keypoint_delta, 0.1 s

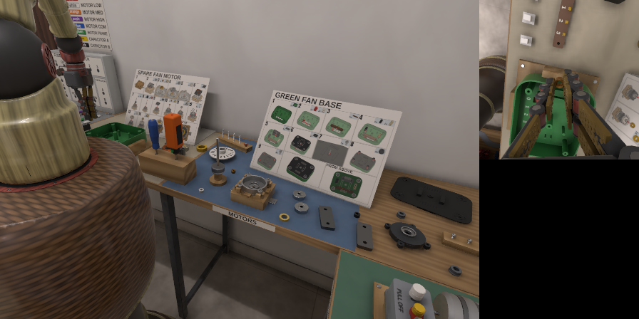R -618 357 1004, -1 100 1, 17 -1 98, 13. Base. Camera 484, 1 48 88, 100 -3 0

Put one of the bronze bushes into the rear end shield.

R547476485504499500497500492 B500500500
